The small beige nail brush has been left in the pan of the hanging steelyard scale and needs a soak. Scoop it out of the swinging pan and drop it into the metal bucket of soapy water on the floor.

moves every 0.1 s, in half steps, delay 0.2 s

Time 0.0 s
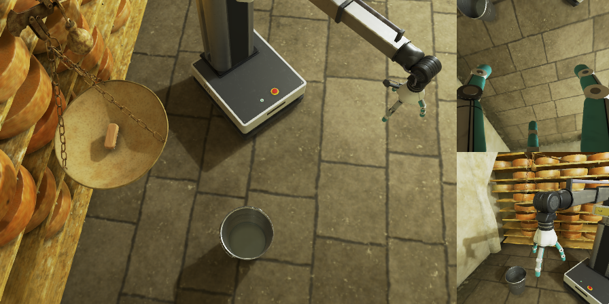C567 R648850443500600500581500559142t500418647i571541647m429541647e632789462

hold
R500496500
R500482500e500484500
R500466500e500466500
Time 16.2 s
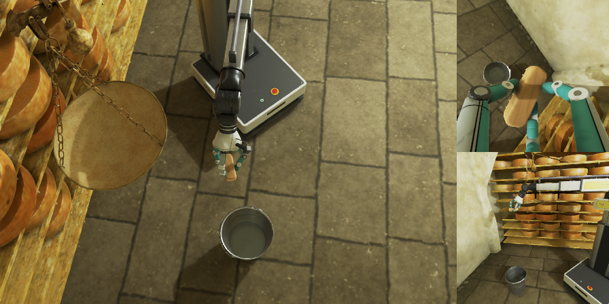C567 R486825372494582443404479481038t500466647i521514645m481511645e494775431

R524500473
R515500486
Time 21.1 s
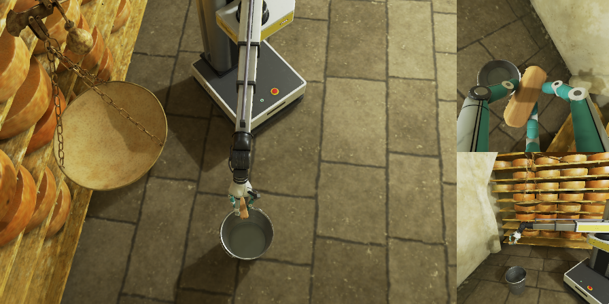C567 R493920365495582443405479478038t500466647i521514645m481511645e498869425

R500514500e500514500
hold
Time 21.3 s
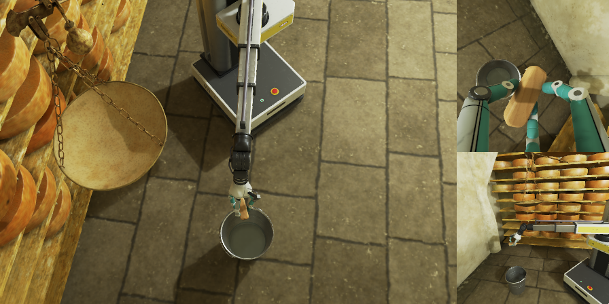C567 R493922365495582443405479478038t500466647i521514645m481511645e498872425

hold
hold
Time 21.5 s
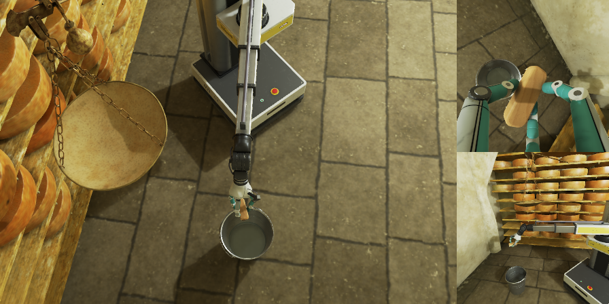C567 R493923365495582443405479478038t500466647i521514645m481511645e498873425

R499502502
R499506502
R500514500e500514500
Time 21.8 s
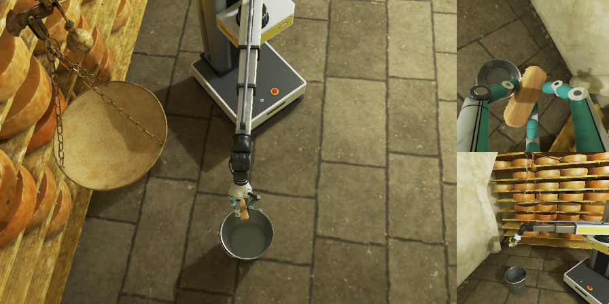C567 R493923365495582443405479478038t500466647i521514645m481511645e498873425

R500520500e500522500
R500528500e502528501
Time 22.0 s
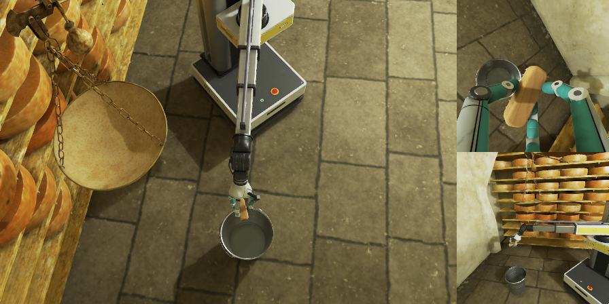C567 R493924365495582443405479478038t500466647i521514645m481511645e498874425

R500534500e500536500
R500540500e500540500
